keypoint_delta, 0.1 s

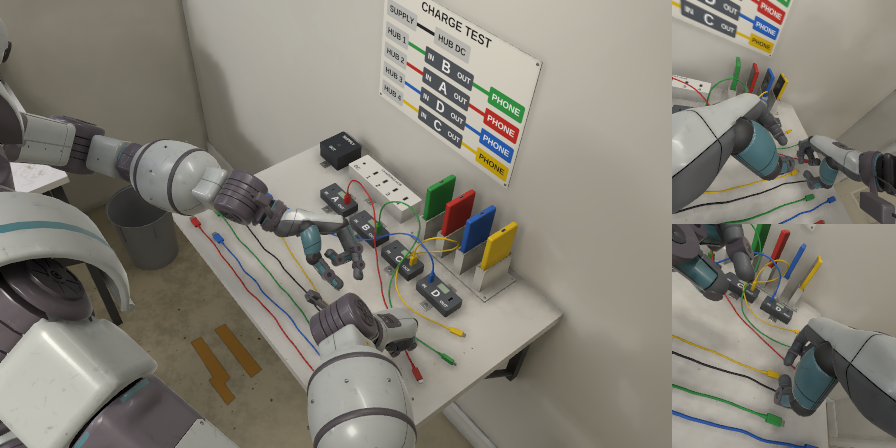R 96 1045 634, 0 100 0, 85 0 53, 8, tips 24 38 133, 26 78 135, 9 54 92. L 18 928 738, 44 55 -71, -83 -5 -55, 11, tips 21 -36 153, 23 -80 155, 9 -54 93. Base. Camera 1882, 0 73 69, 100 0 0

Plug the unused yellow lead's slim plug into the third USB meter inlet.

R501499499500501500500501500t500500500i500500500m500500500 L500500500504501503496500498i500500499m500500500 B500500500
